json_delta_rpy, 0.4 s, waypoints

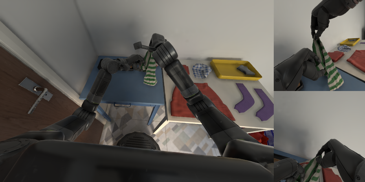R 574 -25 1067, 55 22 -80, 83 -14 54, 0, tips 13 41 123, 18 50 123, 6 45 63, -10 43 56, -22 41 51. L 539 9 958, 18 -60 -78, -80 37 -47, 14, tips 15 -27 124, 15 -67 125, 6 -44 75, -10 -40 66, -21 -39 60. Base. Head 5 55. Camera 83 7 1373, 54 5 -84, 9 -100 0

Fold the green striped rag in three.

{"right": {"position": {"x": 0.0, "y": -0.1, "z": 0.1}, "thumb": {"thumb_x": 3.2, "thumb_y": 12.4, "thumb_z": -5.0}, "index": {"index_x": 0.4, "index_y": -9.1, "index_z": -3.9}, "middle": {"middle_x": 0.0, "middle_y": 0.0, "middle_z": 0.1}, "ring": {"ring_x": -0.1, "ring_y": 0.1, "ring_z": -0.1}, "little": {"little_x": 0.0, "little_y": 0.5, "little_z": -0.4}}, "left": {"position": {"x": -0.3, "y": 0.1, "z": -12.8}, "grip": 0.15, "thumb": {"thumb_x": 0.1, "thumb_y": 0.2, "thumb_z": 0.0}, "index": {"index_x": 0.4, "index_y": 0.1, "index_z": -0.4}, "middle": {"middle_x": -0.1, "middle_y": -0.1, "middle_z": 0.3}, "ring": {"ring_x": -0.1, "ring_y": 0.0, "ring_z": 0.2}, "little": {"little_x": -0.1, "little_y": 0.0, "little_z": -0.5}}}
